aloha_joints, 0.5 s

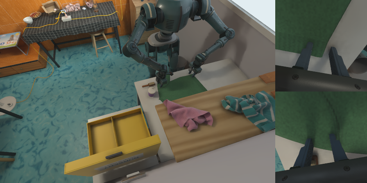R joints 83 40 -123 105 72 -55 -28, 389 -191 774, 0 0 -100, 99 16 0, 35. L joints 56 39 -91 107 58 -77 -9, 369 137 774, 1 0 -100, -99 -16 -1, 36. Torso joints 424. Base. Camera 942 -533 1730, -49 12 -86, 28 96 -3
[0.986, 0.672, -1.587, 1.860, 1.007, -1.352, -0.150, 0.32, 1.444, 0.699, -2.152, 1.825, 1.262, -0.966, -0.481, 0.32, 0.424, 0.000, 0.000, 0.000]

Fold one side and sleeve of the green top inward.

[0.985, 0.673, -1.588, 1.862, 1.004, -1.351, -0.148, 0.26, 1.443, 0.697, -2.153, 1.824, 1.261, -0.965, -0.489, 0.23, 0.424, 0.000, 0.000, 0.000]
